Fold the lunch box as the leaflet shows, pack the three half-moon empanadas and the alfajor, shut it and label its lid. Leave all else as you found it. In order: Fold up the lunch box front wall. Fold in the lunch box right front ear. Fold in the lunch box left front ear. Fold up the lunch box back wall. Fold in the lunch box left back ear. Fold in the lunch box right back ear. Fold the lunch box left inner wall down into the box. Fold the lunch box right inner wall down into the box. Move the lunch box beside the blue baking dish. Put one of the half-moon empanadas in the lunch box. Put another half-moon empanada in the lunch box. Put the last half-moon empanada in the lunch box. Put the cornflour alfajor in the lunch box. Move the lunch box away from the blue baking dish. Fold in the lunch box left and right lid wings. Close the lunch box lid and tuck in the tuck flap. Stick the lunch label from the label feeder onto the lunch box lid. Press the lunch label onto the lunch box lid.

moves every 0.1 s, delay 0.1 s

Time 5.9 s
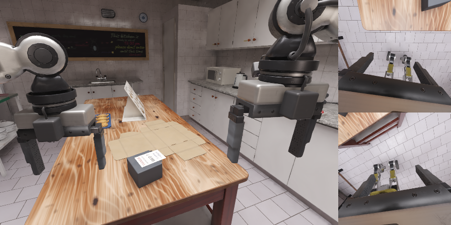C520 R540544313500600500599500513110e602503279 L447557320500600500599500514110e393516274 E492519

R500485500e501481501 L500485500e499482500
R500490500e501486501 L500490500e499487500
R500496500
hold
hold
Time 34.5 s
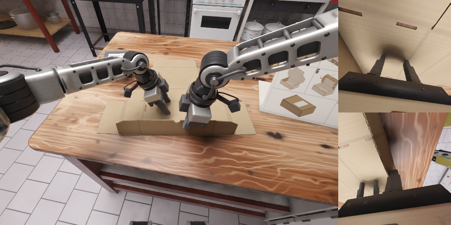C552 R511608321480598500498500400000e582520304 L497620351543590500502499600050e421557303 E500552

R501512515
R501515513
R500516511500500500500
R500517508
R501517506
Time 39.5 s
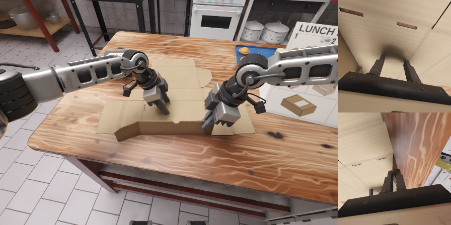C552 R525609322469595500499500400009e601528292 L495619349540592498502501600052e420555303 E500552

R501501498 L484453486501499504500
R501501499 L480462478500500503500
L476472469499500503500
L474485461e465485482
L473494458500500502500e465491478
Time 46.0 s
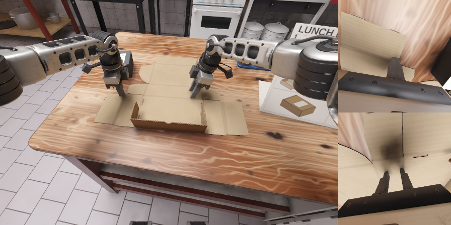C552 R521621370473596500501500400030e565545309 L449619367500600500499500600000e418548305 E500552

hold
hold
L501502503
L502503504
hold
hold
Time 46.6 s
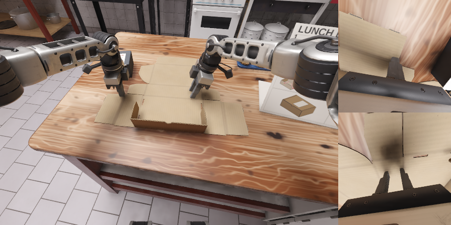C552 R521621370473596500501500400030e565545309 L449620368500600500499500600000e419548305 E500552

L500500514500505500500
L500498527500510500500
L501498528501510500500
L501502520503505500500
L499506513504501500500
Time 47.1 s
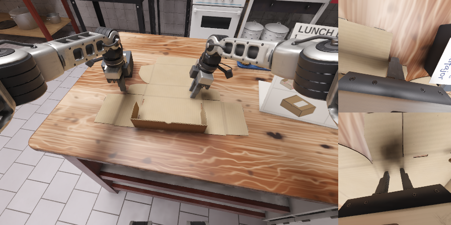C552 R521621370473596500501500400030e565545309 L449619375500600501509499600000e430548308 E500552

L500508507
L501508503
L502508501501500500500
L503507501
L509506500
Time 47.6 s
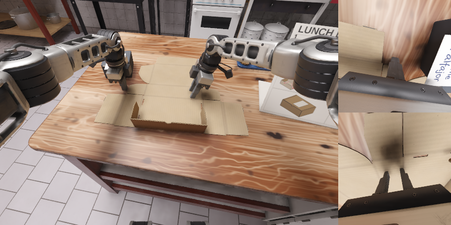C552 R521621370473596500501500400030e565545309 L450622379500600505510495599000e433550308 E500552

L513506500
hold
L509506500
hold
L507504500499501499500
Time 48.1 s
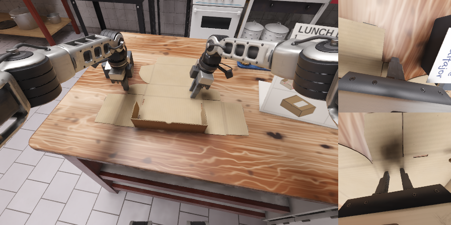C552 R521621370474596500501500400030e565545309 L451622379499600506510494599000e435550308 E500552

L508500500
L508495500498501499500
L509490500
L510487500498501498500
L511486500497500498500
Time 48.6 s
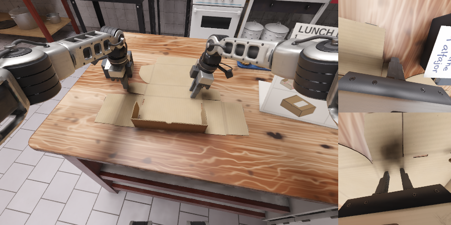C552 R522621370474596500501500400030e565545309 L452619378499600504510496599000e435548309 E500552

L513486499
L514485499498501499500
L516486499498501498500
L517488499498500497500
L518491500498500495500
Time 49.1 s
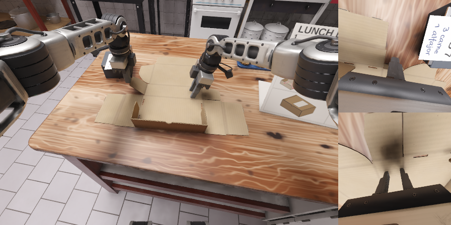C552 R521621370473596500501500400030e565545309 L457610378500600501510499599000e436544310 E500552

L518494499498501494500
L519497499499501494500
L521500499499500494500
L522503499499500494500
L520507499499500494500
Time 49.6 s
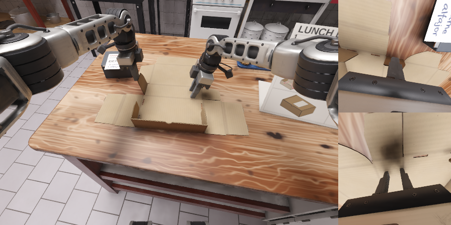C552 R521621370473596500501500400030e565545309 L467607377510599499511500599000e438543310 E500552

L517509500499500494500
L517508500500500494500
L517507500500500494500
L515509500500499494500
L515512500501499495500
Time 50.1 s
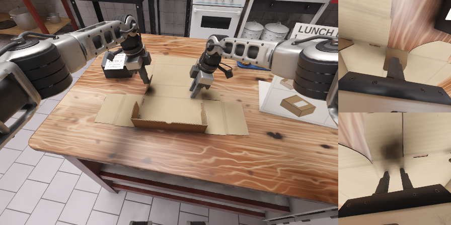C552 R521621370473596500501500400030e565545309 L476610376521598499511499599000e441546309 E500552

L513513500
L510514500501500499500
L508515500501500500500
R507508500500502497470 L506514501501500500500
R519495502500507494500 L504512501501499500500
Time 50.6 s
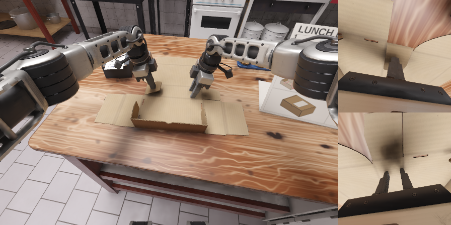C552 R521620370474596500501500400026e565545309 L482617375525597501510496599000e443549309 E500552

R531486502499509491500 L502511501
R538483499500507490500 L499509500501500500500
R542490495500504490500 L498510500502500500500
R545498495499502490500 L497514500
R543506495498501491500 L497516500
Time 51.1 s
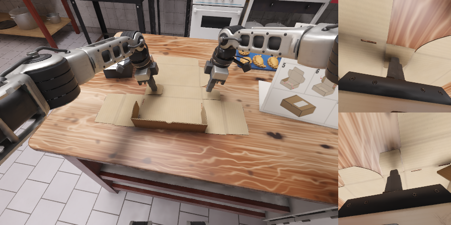C552 R540615369490599502489501401000e574538308 L482619375525597504509493599000e443551308 E500552

R540515496498500492500
R530517497499500495500
R514511500
hold
R499502502
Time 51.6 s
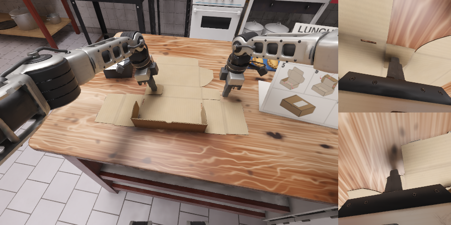C552 R555620367499600501489500401000e581538305 L482620376525597504509493599000e443551308 E500552

hold
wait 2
R499503503
R499503504
hold
hold
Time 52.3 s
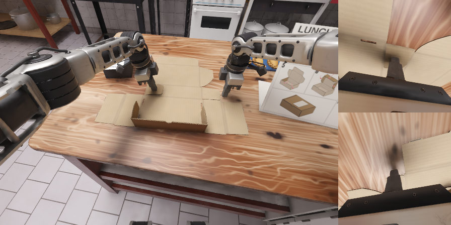C552 R554620367499600500489500401000e580539306 L482620376525597504509494599000e443551308 E500552

R500503502
R500505503
R500507503499499499500
R500508503
R499509503
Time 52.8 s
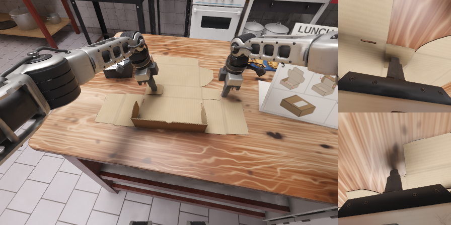C552 R554621368500600500490500401000e579540306 L482620376525597504509494599000e443551308 E500552

R493506503
R487506504
R487506503
hold
R492506502
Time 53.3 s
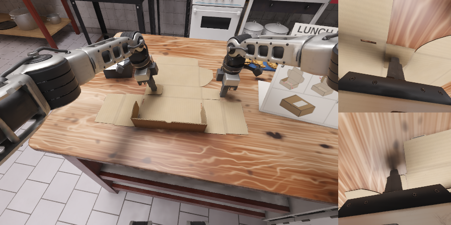C552 R553622369502600500489500401000e576541307 L482620376525597504509493599000e443551309 E500552

hold
R492502502
R492498502
R491493502
R490488502
R489486502
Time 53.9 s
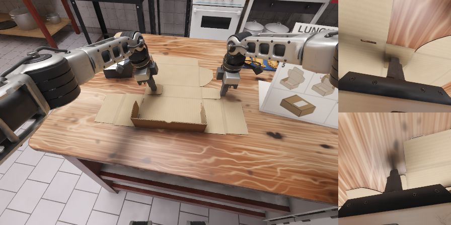C552 R553620369502600500489500401000e576539307 L482619376525597504509493599000e442551308 E500552

R487485502
R486485502
R484485503
R483488503500499504500
R483490503500500505500
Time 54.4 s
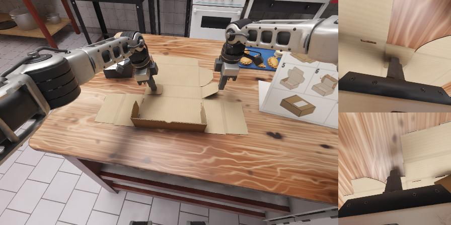C552 R548611369501600500490500401000e577535307 L482620376525597504509493599000e443551308 E500552

R483493503500500505500
R481495503500500506500
R480499504500500506500
R479503504500500506500e492501503
R479506504500500506500
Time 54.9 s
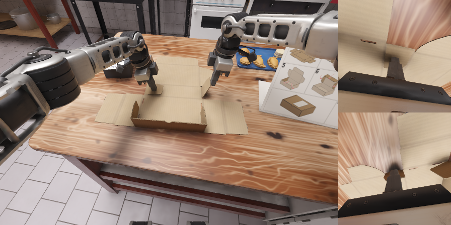C552 R538607370491600501490500401000e575534308 L482619376525597504509493599000e443551308 E500552

R481508504501500506500
R483509503501500506500
R484508503500500506500
R484508504500500506500
R485511504500500505500
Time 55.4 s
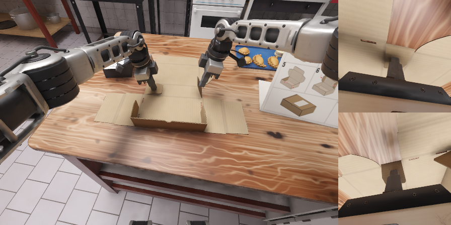C552 R529610371480598502490500401000e572536308 L482619376525597504509493599000e442551308 E500552

R487513503500500503500
R489514503
R491515503
R492515502500500500500
R495513502
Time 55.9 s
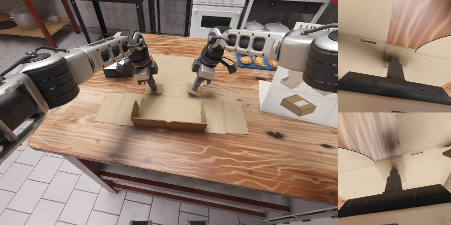C552 R523616371476597502490500401000e567541309 L482619376525597504509493599000e442551308 E500552

R497511502
R499507502
hold
hold
hold
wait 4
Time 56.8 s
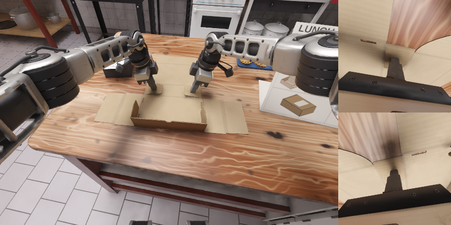C552 R522619371476597503490500401000e565543309 L482619376525597504509493599000e442551308 E500552

hold
R500503502
hold
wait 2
R499481502500500498500 L499493498498500501500
R500460502499500495540 L501471497496501501500
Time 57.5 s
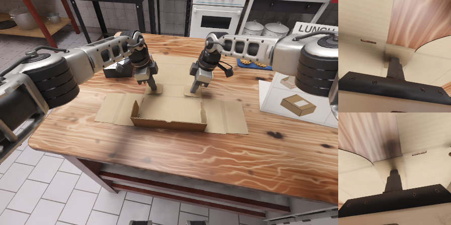C552 R522619372476597503490500401000e565543309 L482619376525597504509493599000e442551308 E500552

R508452501499500492540 L505452496497506501500
R518462498499500490540 L506452491498512502540
R523490498499500491540 L508470487500521504540
R521516498499500493540 L509489483502529505540
R513531497499500496500 L509500480504533506540
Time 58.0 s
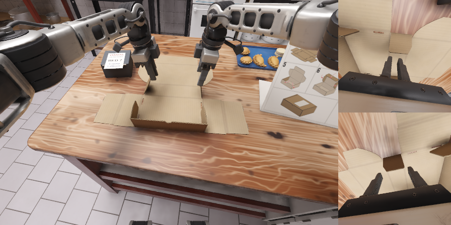C552 R528602371490599501490500401080e568531309 L484601371521598497527498596031e439541310 E500552

R504530498 L508501480505533505540
R500520498 L508502480504533505540
L509502480504533505500
L509504481504533505500
L508507482504532505500
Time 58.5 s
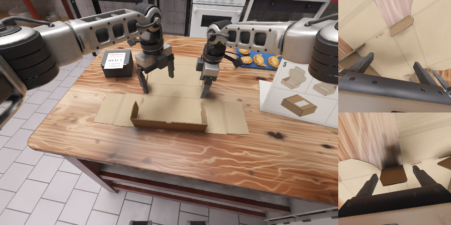C552 R531613370493600500490500401095e567537309 L489601361508600496578496563109e437540309 E500552

R499500500 L507515484504532504500
L507523486503533503500
L505536490501533502500
L504545494501530501500
L503537497500518500500
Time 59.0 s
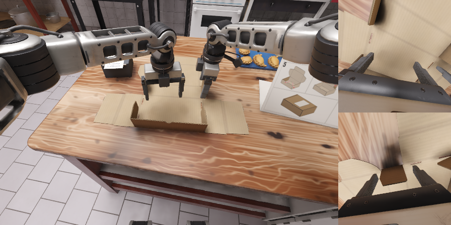C552 R531613370493600501490500401095e567537309 L493611353500600500600500506109e437544309 E500552

L501522499500507500500
L500513500
L499515500
L499516500
hold
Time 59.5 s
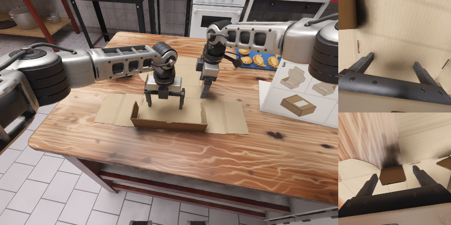C552 R531613370493600501490500401095e567537310 L494621353500600501599500489109e439549309 E500552

hold
R500502500
R499503498
R499504495
R499504494
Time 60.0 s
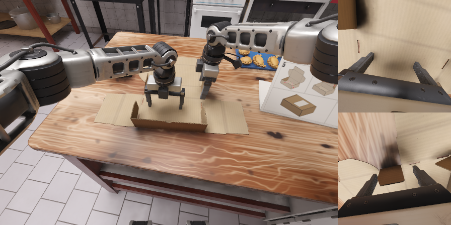C552 R530613369493600501490500400095e568537309 L494621353500600500599500489109e440549309 E500552

R500501495
R499497494
R499493493497499500500
R500491490494499501500
R499489487492499501500
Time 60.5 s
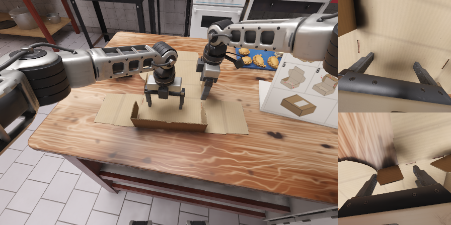C552 R531610367493600501490501400097e571534309 L494621353500600500599500489109e439549309 E500552

R498489484491500501500
R498490481490500500500
R498492479489499501500
R498495477490499501500e504493499
R498497476491499500500
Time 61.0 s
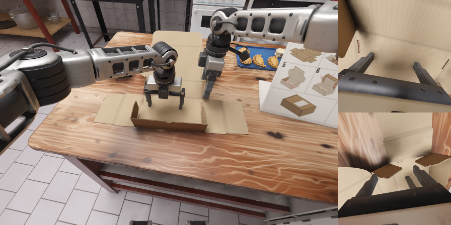C552 R530602360491599490491490401097e574530308 L494621353500600500599500489109e440549309 E500552

R498502477
R498505478
R498509478497500500500
R499512479499500500500
R499515482501500500500
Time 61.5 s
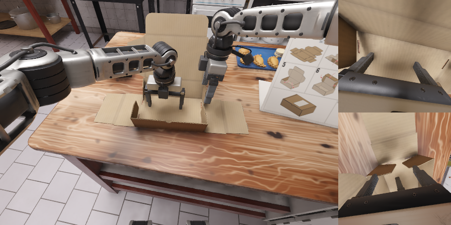C552 R529600350492599489491488401096e579525306 L494620353500600500599500489109e440549309 E500552

R500516486503500499500
R500515490505500499500
R501514494506500499483
R501515496
R501518496499500500500 L498513499499499500467
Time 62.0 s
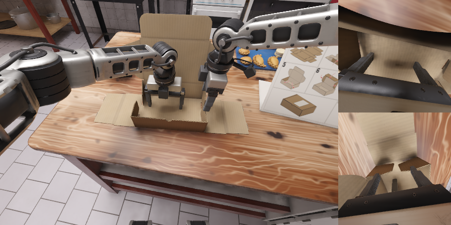C552 R529603345493600502491501400077e586523303 L494620353500600500599500489109e440549309 E500552

R502521497 L490496497499499496500
R503524496 L483476495499499493460
R503524496 L481457499500499493480e460476498
L480454500499499496500
L477460501
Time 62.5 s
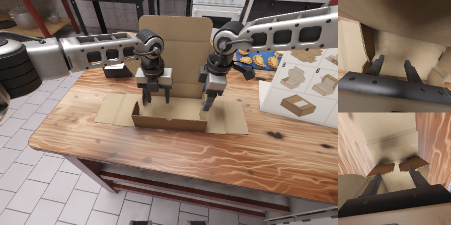C552 R528604345492600504490503401075e586523303 L487609351507600500599493490056e428545309 E500552

L470468500499500501500
L461482501499500503500
L454497502499500504500
L451507503500500504500
L452510503500500503500
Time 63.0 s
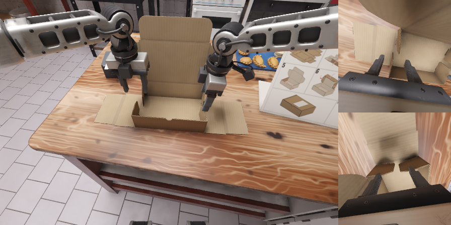C552 R528604345492600504490503401075e586523303 L467598350504600500599496490056e413537305 E500552

L454515504499500501500
L455519505499500499500
L457523505499500498500
L461527506500500497500
L472536505
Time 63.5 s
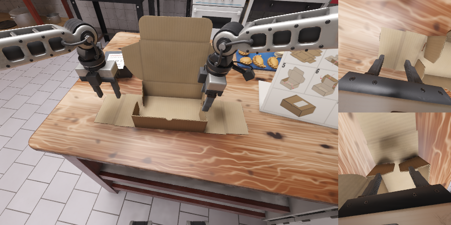C552 R528604345492600504490503401075e586523303 L443607352505600500599495490056e399540296 E500552

L483541504499500499500
R505524495 L493528502
L499511502500500500500
hold
hold
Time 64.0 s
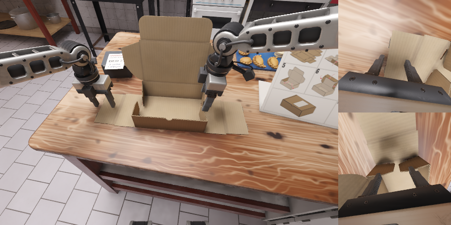C552 R528604345492600504490503401075e586523303 L436619353507600500599493490056e397546294 E500552

L501507501
L502512501
L506510501
L510505501
L511505501
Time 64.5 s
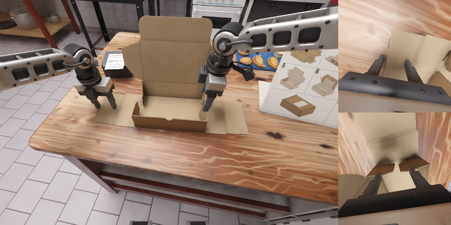C552 R528604345492600504490503401075e586523303 L437621353505600500599495491057e397547294 E500552

hold
hold
L506504501
L506500501499500497500
L505495501499500495500
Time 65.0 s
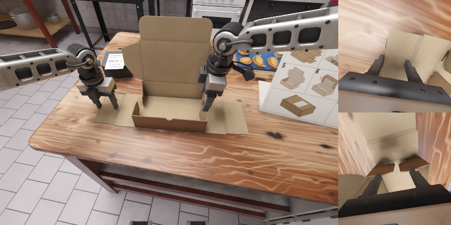C552 R528604345492600504490503401075e586523303 L438621352505600500599495491056e398547295 E500552

L504489501499500493500
L505485501499500491500
L506483501499501489500
L508481501499501488500
L511482501499500490500
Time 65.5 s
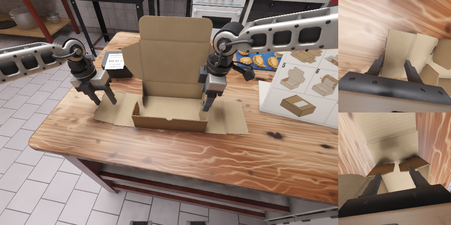C552 R528604345492600504490503401075e586523303 L439614352519598499598481491057e395546292 E500552

L511485500499500493500
L499498502499501499500
L486513503500501504500
L486526503500500504500
L493530502e503506501
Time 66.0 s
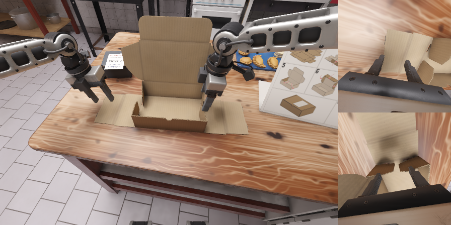C552 R528604345491600504490503401075e586523303 L437613352521598498597478490056e393545291 E500552

L505521501e505505503
L512505501500500498500
L511492501499500493500
L506484502498500488500
L505481501498500484500
